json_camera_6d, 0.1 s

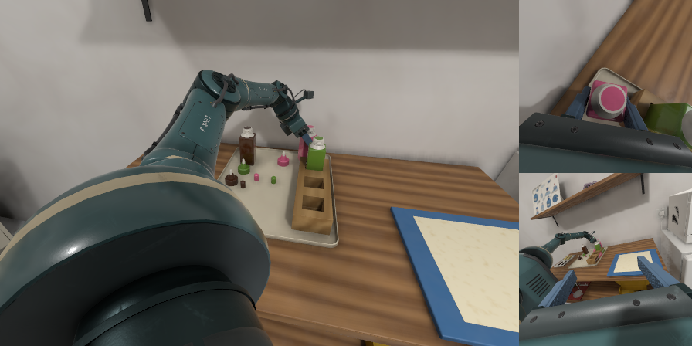R 404 219 -80, -12 -49 86, 99 0 14, 110. L 170 -105 786, 60 61 51, 14 55 -82, 53. Base. Head 61 34. Camera 427, 0 -83 -56
{"right": {"position": [0.404, 0.219, -0.080], "rotation": [0.066, -0.871, -0.488, 0.990, -0.004, 0.141], "gripper": 0.110}, "left": {"position": [0.170, -0.105, 0.786], "rotation": [0.783, -0.571, -0.246, 0.144, 0.551, -0.822], "gripper": 0.053}, "base": [0.000, 0.000, 0.000], "head": [1.073, 0.589]}

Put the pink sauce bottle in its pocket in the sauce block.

{"right": {"position": [0.404, 0.219, -0.080], "rotation": [0.066, -0.871, -0.488, 0.990, -0.004, 0.141], "gripper": 0.110}, "left": {"position": [0.170, -0.105, 0.786], "rotation": [0.783, -0.571, -0.246, 0.144, 0.552, -0.822], "gripper": 0.050}, "base": [0.000, 0.000, 0.000], "head": [1.072, 0.589]}
